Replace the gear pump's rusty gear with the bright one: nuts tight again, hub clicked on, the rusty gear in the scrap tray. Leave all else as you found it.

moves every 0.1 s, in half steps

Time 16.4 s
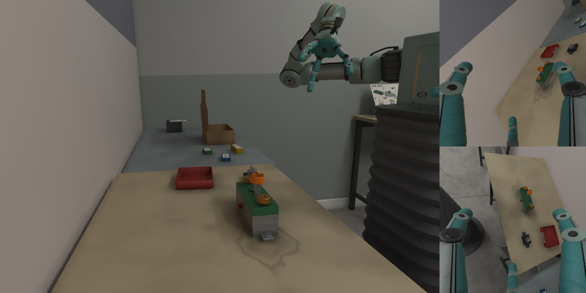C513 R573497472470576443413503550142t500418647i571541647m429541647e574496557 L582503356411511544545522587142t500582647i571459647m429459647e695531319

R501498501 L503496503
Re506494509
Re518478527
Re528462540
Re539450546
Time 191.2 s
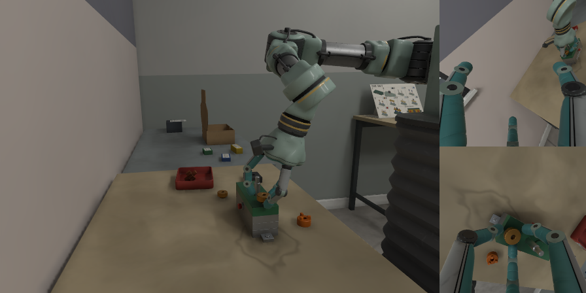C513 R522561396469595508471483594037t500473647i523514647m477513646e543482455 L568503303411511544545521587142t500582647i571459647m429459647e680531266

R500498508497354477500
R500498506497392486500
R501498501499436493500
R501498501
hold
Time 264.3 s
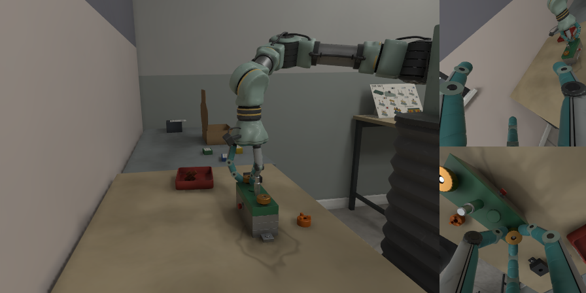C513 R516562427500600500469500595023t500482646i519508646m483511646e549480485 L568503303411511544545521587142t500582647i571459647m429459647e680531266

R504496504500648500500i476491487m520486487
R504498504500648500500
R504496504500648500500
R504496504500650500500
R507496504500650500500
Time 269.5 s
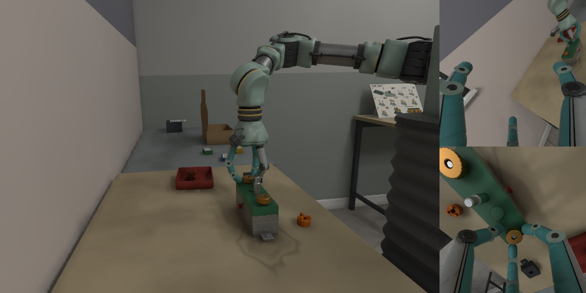C513 R516562427500600500436500577037t500474646i523513647m476513647e549479485 L568503303411511544545521587142t500582647i571459647m429459647e680531266

R501496504499352499500
R503498503500352500500
R501498501499356501500
R501498501500372500500
R501496501500394500500
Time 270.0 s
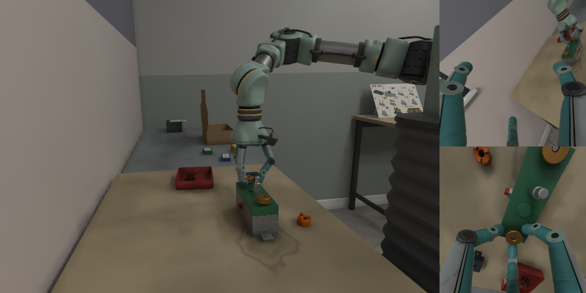C513 R516562427500600500400500491037t500474646i523513647m476513647e550477484 L568503303411511544545521587142t500582647i571459647m429459647e680531266

R501496501500430500500
R503498503500462500500
hold
hold
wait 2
Rt500504500i496498500m505497500
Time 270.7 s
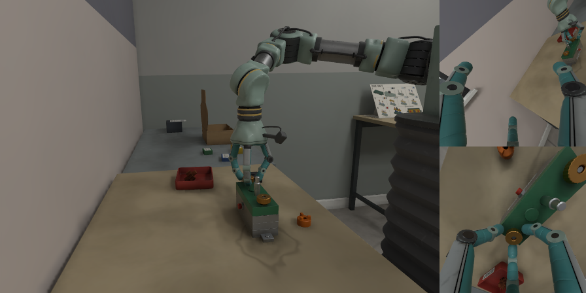C513 R516562427500600500405500468037t500474646i523513647m476513647e550476483 L568503303411511544545521587142t500582647i571459647m429459647e680531266

hold
Rt500505500i496498500m505497500
Rt500504500i496497500
Rt500504500i496497500m501500499
Rt500504500i500500499
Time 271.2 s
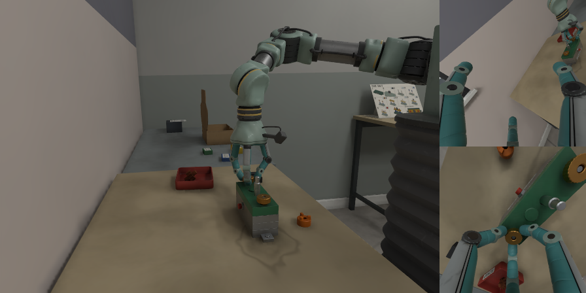C513 R516562427500600500405500469027t500480647i519511647m480511647e550476483 L568503303411511544545521587142t500582647i571459647m429459647e680531266

Rt500503499i494497497m507496497
Rt500512494i482490490m519489490
Rt500519489i473485483m528484483
Rt500520489i472484482m528484482
R503496500500516500500m528485482
R503496500500544500500i471485481m529485481e499498496
R503496500500580500500t500520489
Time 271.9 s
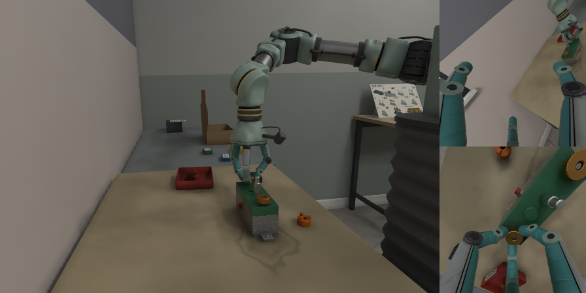C513 R516562427500600500403500476023t500483645i518510646m482509646e549476483 L568503303411511544545521587142t500582647i571459647m429459647e680531266

R501496501500610500500i470484480m530485480
R501496501500628500500t500521488
R503496503500638500500i469484479m531485480
R503496503500640500500t500522487m531485479
R503496503500642500500i468484478m531484479
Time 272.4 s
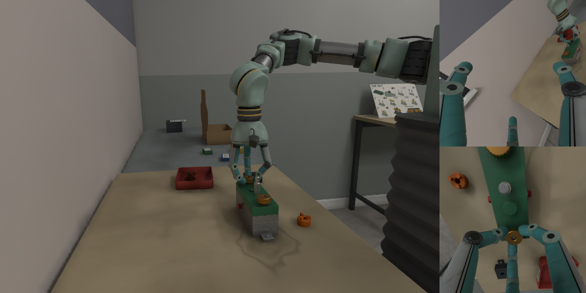C513 R516562427501600500417500555023t500483645i519509646m483510646e549478484 L568503303411511544545521587142t500582647i571459647m429459647e680531266

R503496503500642500500
R501496504501642501500
R503496506501642501500
R503496506500642500500i467486479
R503496506500642500500
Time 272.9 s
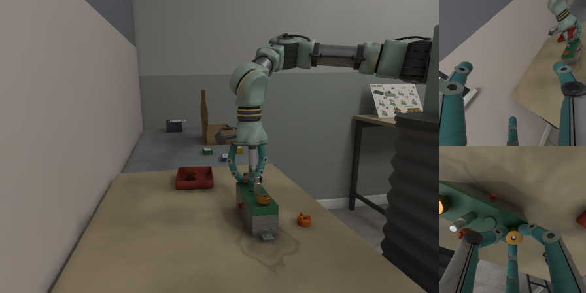C513 R516562427500600500499500600022t500482645i519508646m483509646e549481485 L568503303411511544545521587142t500582647i571459647m429459647e680531266

R504496504500644500500
R506496506500644500500
R506496506500644500500i466486478m530485480
R506496506500642500500
R507496504500642500500e500516503
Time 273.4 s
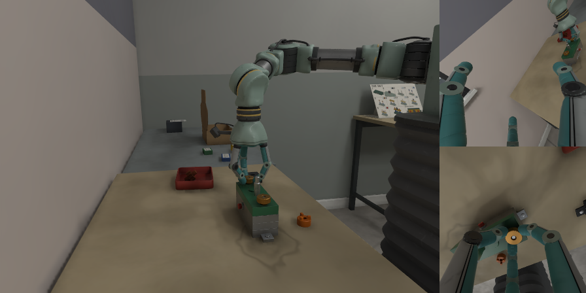C513 R516562427500600500582500557023t500482646i519508646m483509646e550485487 L567503303411511544545521587142t500582647i571459647m429459647e680531266

R507496504500632500500e499512499
R508496506500616500500
R507496504500602497500
R508496503500596497500
R508496503499592499500i467488478m531486480
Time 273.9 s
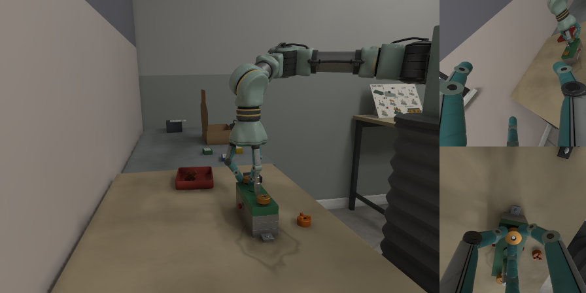C513 R516562427500600500598500480023t500482646i518508646m482509646e550488488 L567503303411511544545521587142t500582647i571459647m429459647e680532266

R508496503500588500500
R508496503500584500500
R510496501501580499500
R510496501500576497500
R508496500499572499500
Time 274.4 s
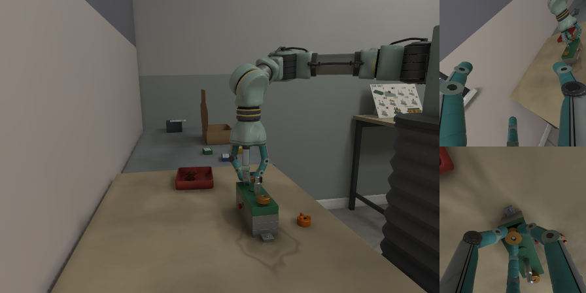C513 R516562427500600500571500429022t500482645i519506646m484512646e550490488 L567503304411511544545521587142t500582647i571459647m429459647e680532266

R508496500499558499500i466492479m529481479
R508496500500536500500t501523487i465494479m528478479
Rt501522487i464496479m527476479
hold
Rt501522487i464498479m526475478
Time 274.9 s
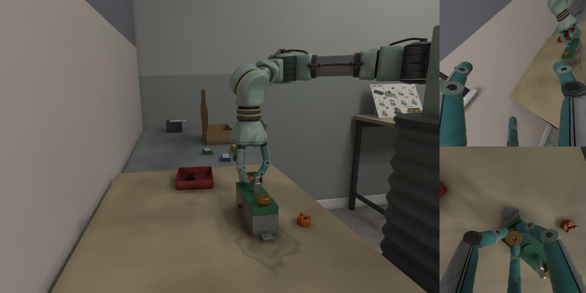C513 R516562427499600500551500414022t500483645i519504645m485514646e550492489 L567503304411511544545521587142t500582647i571459647m429459647e680532266

hold
Rt501517491i470496484m522483485
Rt500506497i490498496m508493496
Rt500499500i501500500m500501500
Rt500498500i502501500m499501500
Rt500498500i502502500m498502500
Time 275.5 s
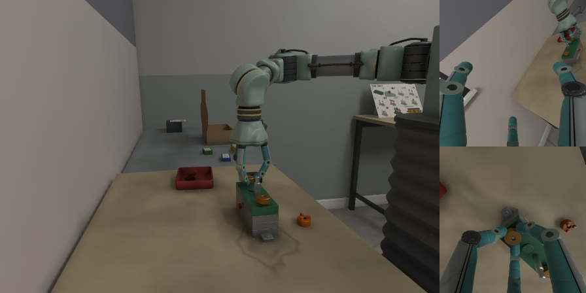C513 R516562427499600500550500414027t500480646i521503646m483515647e550492489 L568503303411511544545521587142t500582647i571459647m429459647e680532266

Rt500497500i503503500m497502500
Rt500494500i505507501m494501500
Rt500493500i503507501m494499500
Ri502506501
Rt500498500i500504500
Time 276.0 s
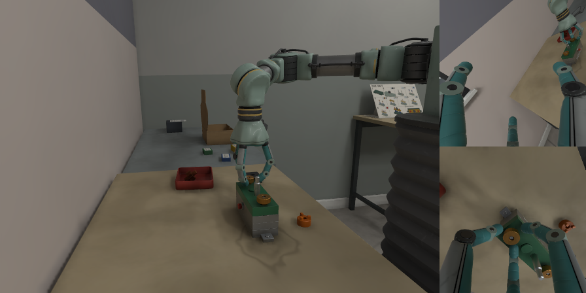C513 R517562427500600500551500414040t500471646i524511647m476515647e550492488 L568503303411511544545521587142t500582647i571459647m429459647e680531266

Rm499499500
R501496501
R501494501
R501480501
R504466501
R513448493
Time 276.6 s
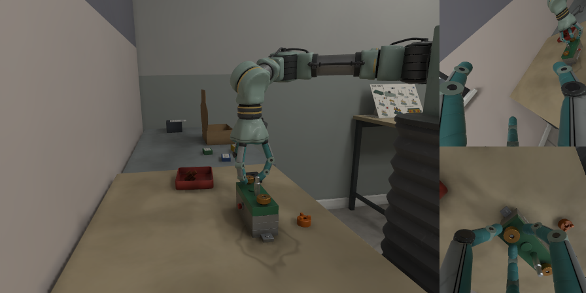C513 R516560427500600500551500414041t500471646i524514646m475514647e550491488 L568503303411511544545521587142t500582647i571459647m429459647e680531266

R528442483
R551450464
R575466445
R595480431
R604488423
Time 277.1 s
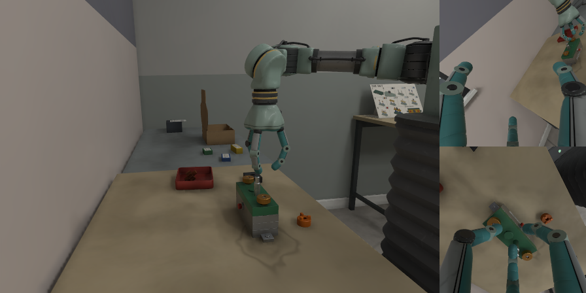C513 R526552419499600500551500414041t500471646i524514646m475514647e549486486 L568503303411511544545521587142t500582647i571459647m429459647e680531266

R605498424
R598510429
R580532444
R558554462
R534572480
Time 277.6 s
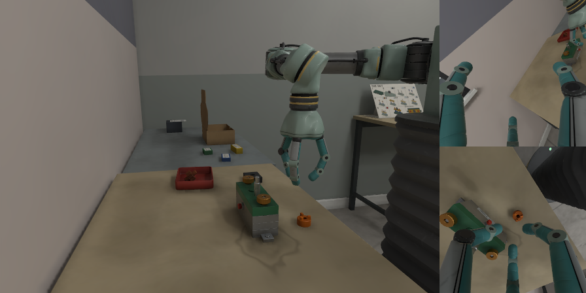C513 R544555406499600500551501414041t500471646i524514646m475514647e545490476 L568503303411511544545521587142t500582647i571459647m429459647e680531266

R517580492
R507574499
R503560500
R501538501
hold
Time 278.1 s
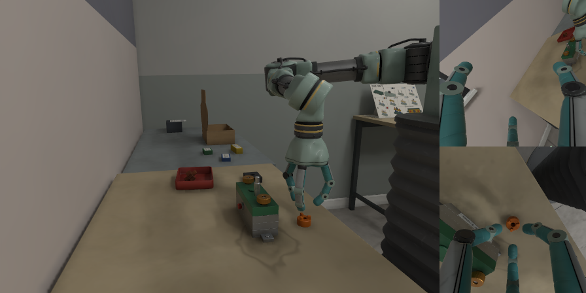C513 R546569404500600500551500414041t500471646i524514646m475514647e545500474 L568503303411511544545521587142t500582647i571459647m429459647e680531266

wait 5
R501498504
hold
hold
hold
R503510503
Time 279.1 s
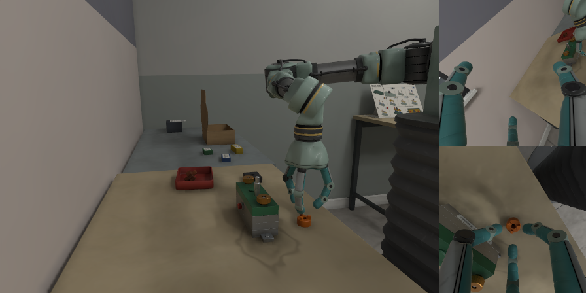C513 R546570405500600500551500414041t500471646i524514646m475514647e545500474 L568503303411511544545521587142t500582647i571459647m429459647e680531266

R503522503
R503536503e501520496
R503542503e501522496
R503540503
R503536503
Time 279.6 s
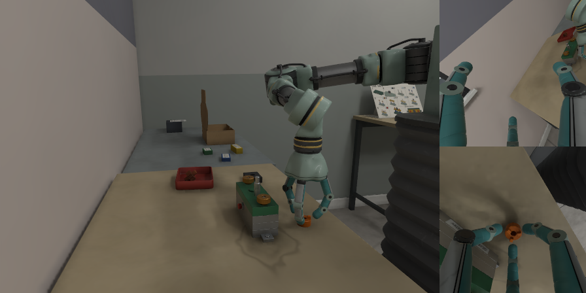C513 R546578405500600500551500414041t500471646i524514646m475514647e546504474 L568503303411511544545521587142t500582647i571459647m429459647e680531266

R503524503
hold
hold
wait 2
Rt500504500i496498500m505497499
hold
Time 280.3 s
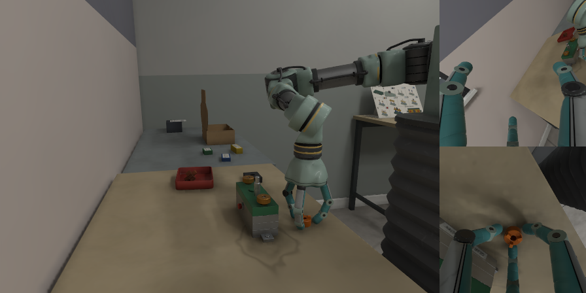C513 R546580405500600500551500414039t500472646i524513646m476514647e546506474 L568503303411511544545521587142t500582647i571459647m429459647e680531266

Rt500504501m505497500
Rt500504500i496498500m504498500
Rt500504500i496498500m504498500
Rt500505500i496498500m504497500
Rt500501500i499500500m501499500
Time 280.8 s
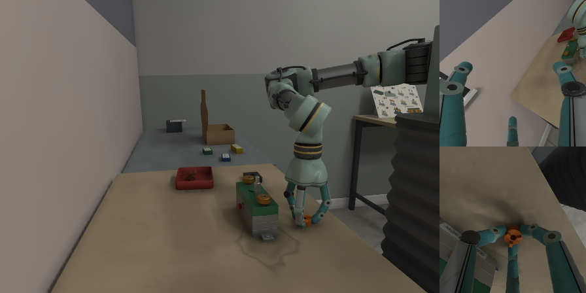C513 R546580405500600500551500414028t500478647i520511647m481511647e546506474 L568503303411511544545521587142t500582647i571459647m429459647e680531266

Rt500510495i485492492m515492492
Rt500521489i473484482m527484482
Rt500528483i465480473m535480472
Rt500527484i466481474m534481473
Rm533481474
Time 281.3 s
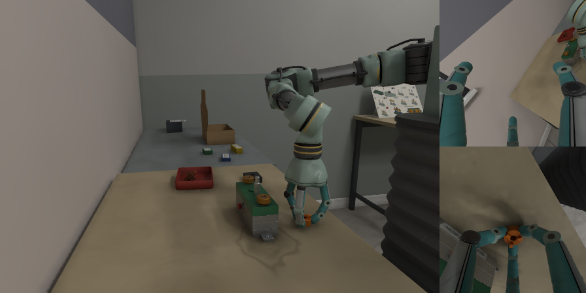C513 R546580405500600500551500414024t500480645i518510646m483510646e546506474 L568503303411511544545521587142t500582647i571459647m429459647e680531266

R501490501t500526485
R501474501
R499452501
R496430501
R483416503
